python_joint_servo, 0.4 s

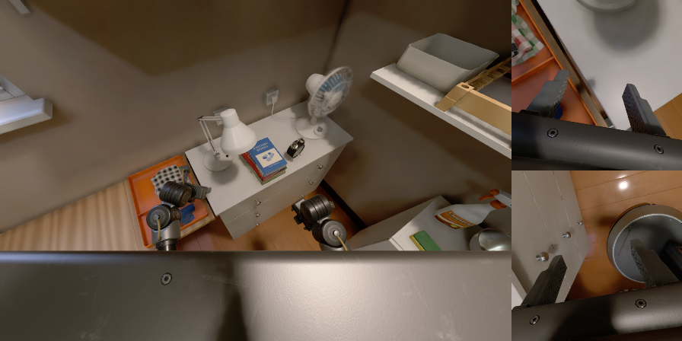R joints -13 6 -17 120 -6 -98 83, 331 -189 122, 14 0 -99, -85 -52 -12, 79. L joints -7 -6 14 114 -34 -75 7, 457 246 150, 52 -8 -85, -20 -98 -3, 67. Torso joints 943. Base. Head 0 58. Camera 119 0 845, 53 0 -85, 0 -100 0
right.servo_j([-0.230, 0.106, -0.295, 2.096, -0.110, -1.713, 1.450])
right.gripper.move(0.079)
left.servo_j([-0.117, -0.106, 0.241, 1.998, -0.589, -1.311, 0.129])
left.gripper.move(0.067)
torso.move(0.943)
base.move(0.000, 0.000, 0.000)
head.move(0.000, 1.014)

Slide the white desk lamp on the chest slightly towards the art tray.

right.servo_j([-0.230, 0.107, -0.296, 2.097, -0.111, -1.714, 1.452])
left.servo_j([-0.059, -0.039, 0.259, 1.923, -0.726, -1.199, 0.270])
